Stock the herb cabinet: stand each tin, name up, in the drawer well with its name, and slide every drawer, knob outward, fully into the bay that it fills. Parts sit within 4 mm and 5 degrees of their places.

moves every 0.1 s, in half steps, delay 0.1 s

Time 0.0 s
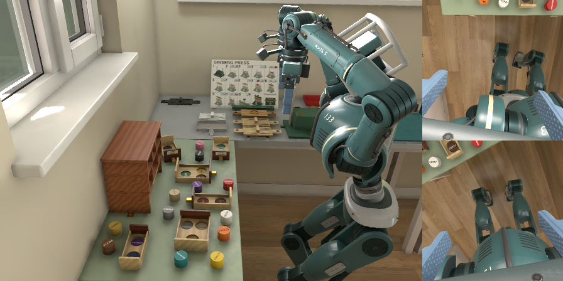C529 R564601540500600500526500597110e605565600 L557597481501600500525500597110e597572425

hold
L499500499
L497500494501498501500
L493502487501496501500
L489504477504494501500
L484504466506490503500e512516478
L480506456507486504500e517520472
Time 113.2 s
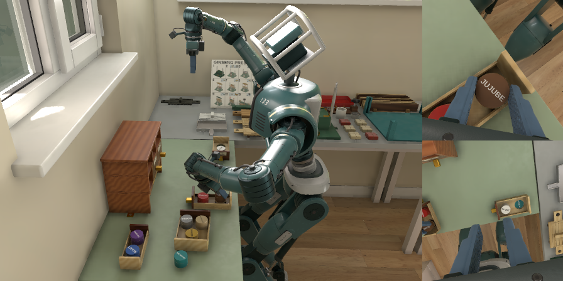C529 R484611604500600500503500600027e527583660 L514705518543583536566499425040e533636440

L500516500501500501510
L500510500500500500506
hold
L500502500
hold
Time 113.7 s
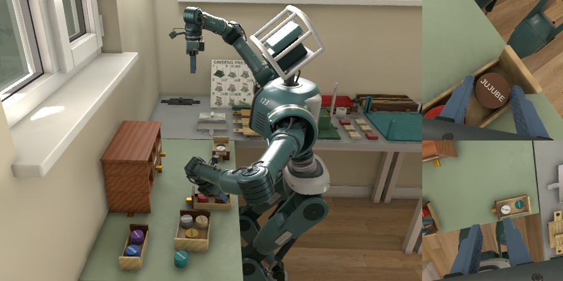C529 R484611604500600500503500600027e527583660 L514708518543583536566499424046e532637441

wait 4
L499482499500498503500
L493462496497496506500
L483448486488484511500
L471446475481472518500
L461462468474462522500
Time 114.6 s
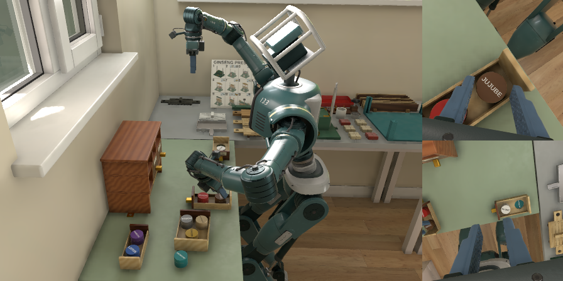C529 R484611604500600500503500600027e527583660 L511698515532589533574499432046e538634438

L457480464471460522488
L455494462469458519500e506482500
L457498464466458519500
L457500464463458516500
L457502464464460512500
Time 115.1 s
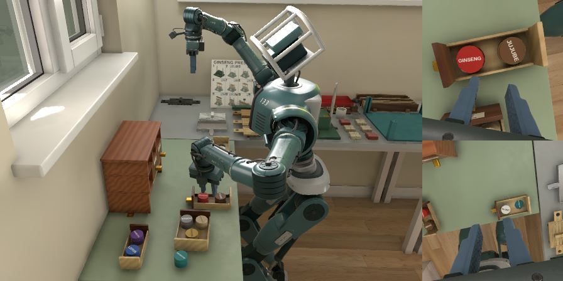C529 R484611604500600500503500600027e527583660 L500695506507599514592499461034e539630438

L457508464464460509500
L461514468466464508500
L472524477473472504500
L483530486484484501500
L493522493493492501500
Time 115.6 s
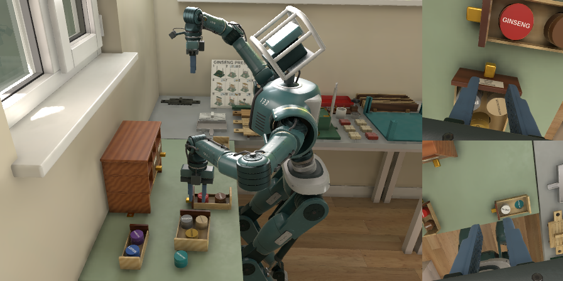C529 R484611604500600500503500600027e527583660 L491699498500599487600499492034e529628443

hold
hold
hold
L501518501
L501538501
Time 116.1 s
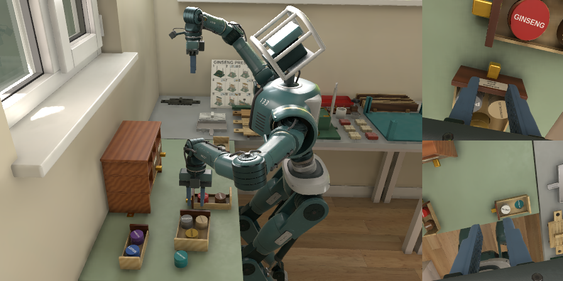C529 R484611604500600500503500600027e527583660 L491702498499599485600500494034e528629443

L500552500
L501556499
L500546497
L499530496500500500474
L500516497
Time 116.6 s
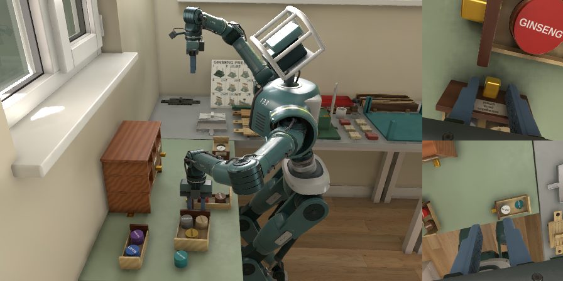C529 R484611604500600500503500600027e527583660 L491714497499599485600500494034e526634444

L501508499
hold
hold
L501484499
L500464500e504480499
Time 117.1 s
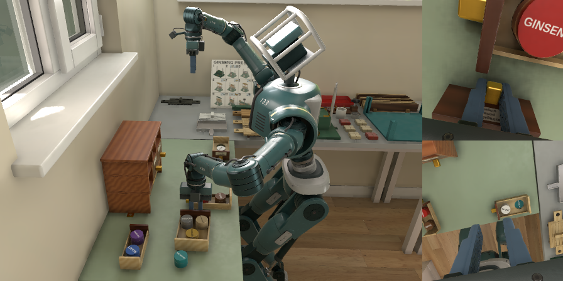C529 R484611604500600500503500600027e527583660 L491715497500599485600499493017e526634444

L500434506500506500500
L503412514497512500500
L508406534497528500500
L513414554497546500500
L516432571499558499500
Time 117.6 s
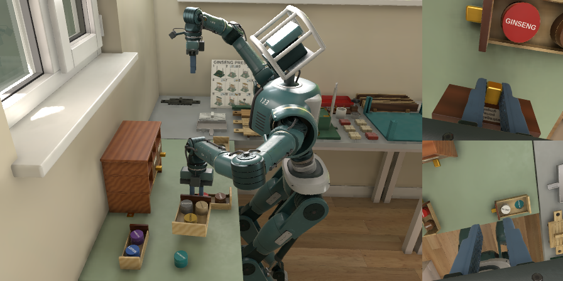C529 R484611604500600500503500600027e527583660 L492696502498599485598499479017e526626445

L516450579499562499500e451466544
L515458588499564501500e445462556
L514460592499564501500
L513460596500564500500
L511460598500564500500
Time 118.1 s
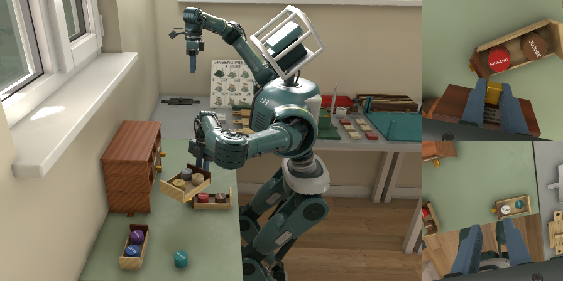C529 R484611604500600500503500600027e527583660 L495683525490599488570498429017e512617460

L510462596500564500500
L507466593500564500500e461474574
L506472586501560501500e469478569
L504476576501556501500e475486560
L499482559501546501500e481494546
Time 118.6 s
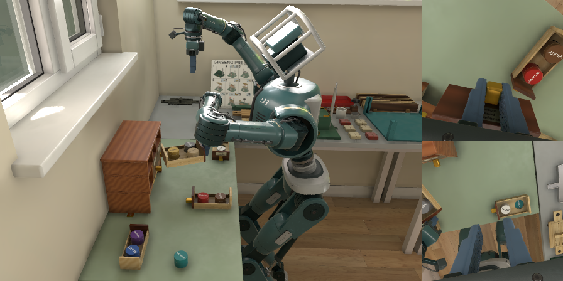C529 R484611604500600500503500600027e527583660 L497675549487599495519498402017e501612478

L492488544500534503500e487498532
L483494525500520503500e493500518
L476496512501510501500
L482498504
L492498500
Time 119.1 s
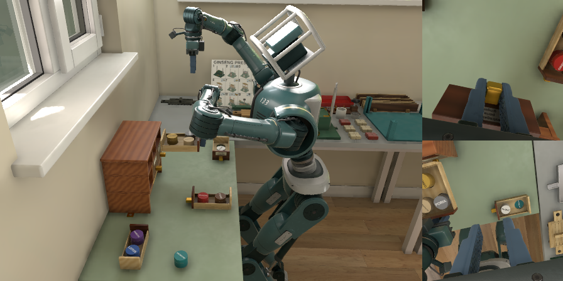C529 R484611604500600500503500600027e527583660 L493673558487599499496499400017e499612483

hold
hold
L494498500499500504500
L487496501500500506500
L483496503
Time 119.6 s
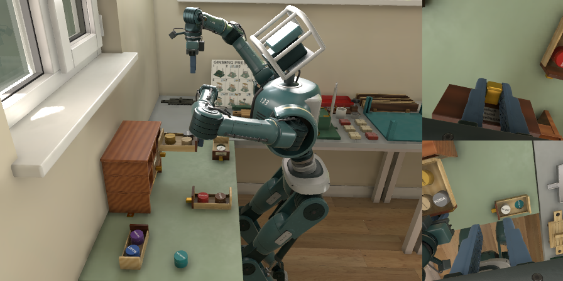C529 R484611604500600500503500600027e527583660 L492672558485599499496498400017e499612483

L482496501
L482498501
L479498501
L473498501
L465498501
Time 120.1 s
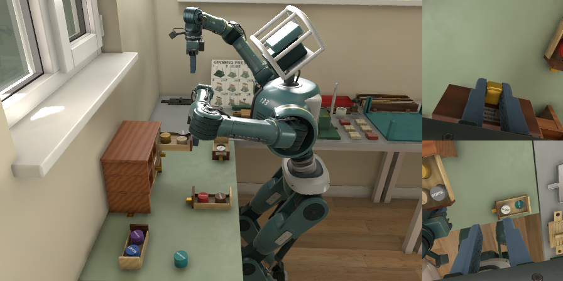C529 R484611604500600500503500600027e527583660 L485672558485599499496498400017e499613483

L449500502
L436500503
L431498503e496502513
L431498503e495500515
L431498503e494504517
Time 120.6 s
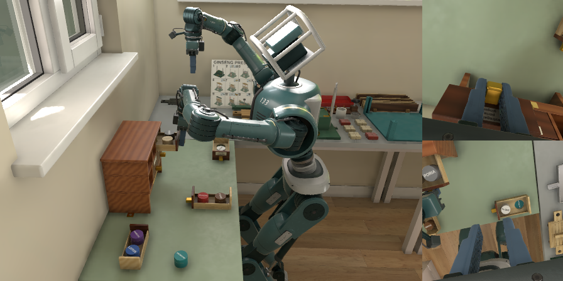C529 R484611604500600500503500600027e527583660 L469673559486599499496498400017e497615486

L432498502e493504521
L438498502
L446498502
L463498502
L476498501
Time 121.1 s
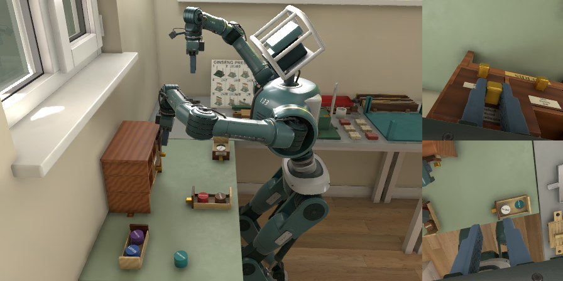C529 R484611604500600500503500600027e527583660 L455673559486599499496498400017e495617491

L484498501
L486498503500500500510
L490498501
hold
L493502498500498503500
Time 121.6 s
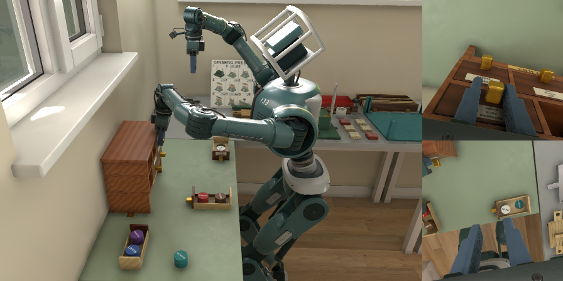C529 R485611604500600500503500600027e527583660 L453672559486599499496498400027e495617493

hold
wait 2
L507484496
L524466493
L550452485500500500500
L566454473500500497500
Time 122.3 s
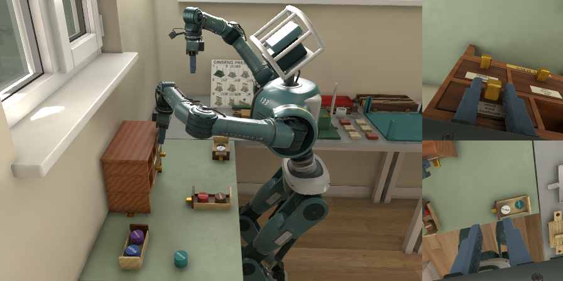C529 R484611604500600500503500600027e527583660 L456668559485599499497498400027e497614489

L562490446500500494500e524488435
L552530422499500493507e527510421
L544552410499500490500e531524414
L544556410499500490500
L545554412499500490500
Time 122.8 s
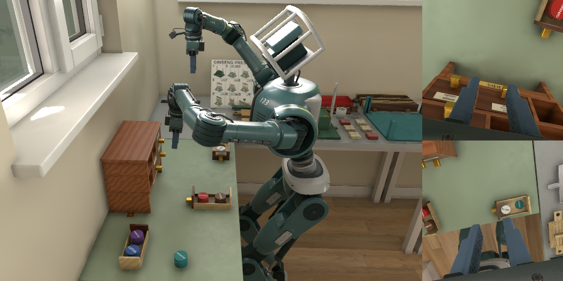C529 R484611604500600500503500600027e527583660 L471671541490600499497499400034e504617469

L545554412499500490500
L541556416499500490500
L535560427497500491500
L523566452499500493500e527524468
L513568476
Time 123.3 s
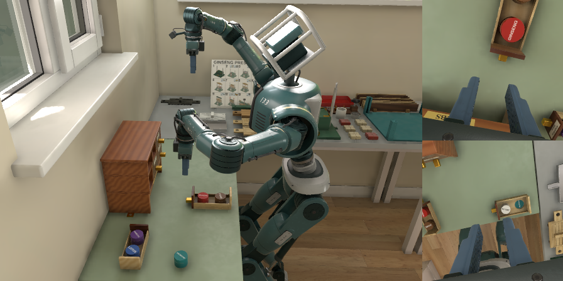C529 R485611604500600500503500600027e527583660 L482688520499600498496498400034e516625453

L504560490
L501550496
L500530500
hold
hold
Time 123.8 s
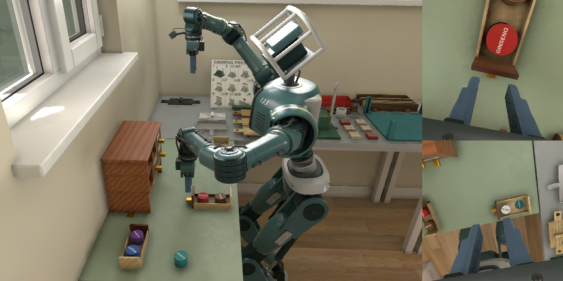C529 R484611604500600500503500600027e527583660 L483698518499600498496498400034e516630453

hold
L501514499
L501532499500498497500
L501546499
L500552500
